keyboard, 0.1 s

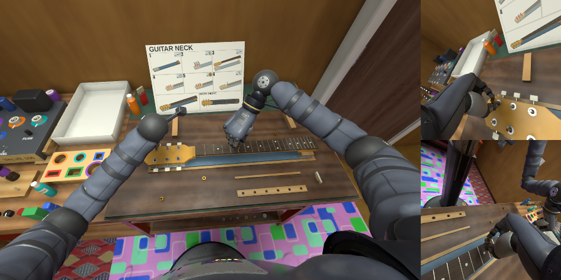R 94 518 350, 0 100 0, -71 0 -70, 1, tips 16 35 124, 16 57 126, 7 45 63, -10 43 56, -22 42 51. L -206 546 378, 0 100 0, 70 0 -71, 1, tips 15 -36 124, 16 -58 125, 7 -46 62, -10 -43 56, -22 -42 51. Base. Head -9 54. Camera 1492, 0 81 59, 100 0 0

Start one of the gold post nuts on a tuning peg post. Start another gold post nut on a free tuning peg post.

R> x1 L> f3 x1
